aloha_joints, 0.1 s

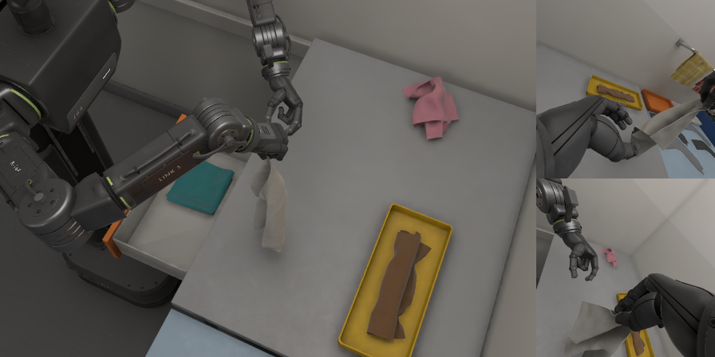R joints 109 30 -92 88 99 -62 12, 566 -23 1217, -1 0 -100, 66 75 -1, 0, tips 11 31 105, 20 40 105, 6 43 106, -9 36 47, -18 35 43. L joints 90 61 -100 114 82 -18 95, 535 95 1119, -2 -93 -36, -96 -8 28, 28, tips 13 -19 104, 20 -59 105, 5 -60 105, -8 -34 55, -18 -32 51. Torso joints 795. Base. Camera 806 -534 2172, -20 42 -88, 91 41 -1
[1.573, 1.071, -1.751, 1.986, 1.425, -0.308, 1.663, 0.34, 0.013, -0.019, 0.104, 0.020, -0.059, 0.105, 0.005, -0.060, 0.105, -0.008, -0.034, 0.055, -0.018, -0.032, 0.051, 1.904, 0.515, -1.604, 1.527, 1.736, -1.081, 0.201, 0.00, 0.011, 0.031, 0.105, 0.020, 0.040, 0.105, 0.006, 0.043, 0.106, -0.009, 0.036, 0.047, -0.018, 0.035, 0.043, 0.795, 0.000, 0.000, 0.000]

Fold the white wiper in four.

[1.557, 1.047, -1.714, 2.004, 1.312, -0.336, 1.882, 0.35, 0.013, -0.019, 0.104, 0.020, -0.060, 0.106, 0.005, -0.060, 0.105, -0.009, -0.034, 0.054, -0.018, -0.032, 0.051, 1.862, 0.507, -1.553, 1.472, 1.818, -1.111, -0.009, 0.00, 0.014, 0.045, 0.100, 0.019, 0.036, 0.103, 0.005, 0.038, 0.102, -0.009, 0.036, 0.047, -0.018, 0.035, 0.043, 0.795, 0.000, 0.000, 0.000]
